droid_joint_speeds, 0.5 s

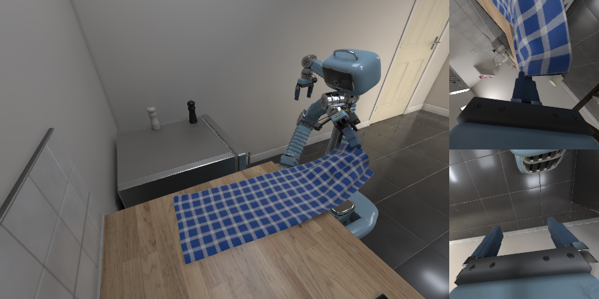R joints -12 12 16 63 -23 114 21, 425 -203 931, 0 0 -100, 0 100 0, 94. L joints 117 -73 -33 108 -33 56 53, -217 169 1020, -86 36 -36, -5 -77 -64, 2. Torso joints 238. Camera -575 806 1405, 77 -33 -55, -41 -91 -4

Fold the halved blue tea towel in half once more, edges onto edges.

[0.00, 0.00, 0.00, 0.00, 0.00, 0.00, 0.00, 0.00, -0.10, 0.22, 0.07, -0.14, 0.12, -0.01, 0.13, 1.00, 0.000]
